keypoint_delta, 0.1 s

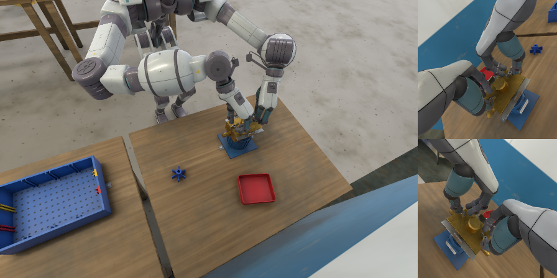R 171 641 465, 1 100 0, 73 0 -69, 20, tips 22 38 153, 34 79 154, 9 78 155. L 263 636 509, 0 100 -1, 3 1 100, 12, tips 22 -43 152, 33 -74 153, 9 -75 153. Base. Camera 823, 8 85 51, 100 -10 0

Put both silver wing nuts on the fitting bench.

R500506500503500497497500503t500500500i500500500m500500500 L500506500500500509500500491t499505501i500496501m500497501 B500500500
